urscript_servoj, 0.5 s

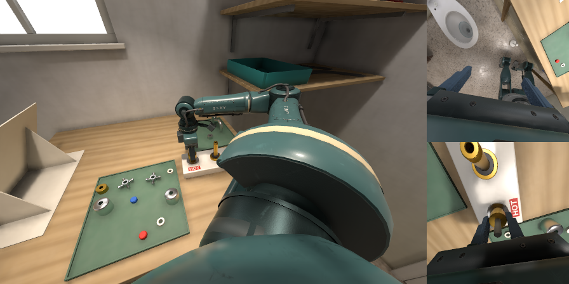R joints 88 86 -94 113 -93 85 165, 367 -416 901, 0 0 -100, -68 73 0, 36. L joints -6 125 37 118 -46 96 -136, 307 281 1163, 0 0 -100, 0 -100 0, 110. Torso joints 367. Base. Head -61 38. Camera 72 -75 1307, 39 -69 -61, -87 -49 0
servoj([1.5289, 1.4936, -1.6335, 1.9757, -1.6154, 1.4787, 2.8786]) # right
rq_move(172) # right
servoj([-0.0980, 2.1735, 0.6539, 2.0614, -0.7950, 1.6765, -2.3718]) # left
rq_move(0) # left
set_torso([0.367])
set_base([0.000, 0.000, 0.0000])
set_head([-1.0560, 0.6607])

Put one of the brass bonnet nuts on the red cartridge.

servoj([1.5289, 1.4936, -1.6335, 1.9756, -1.6154, 1.4786, 2.8855]) # right
rq_move(149) # right
set_base([0.000, 0.000, 0.0003])
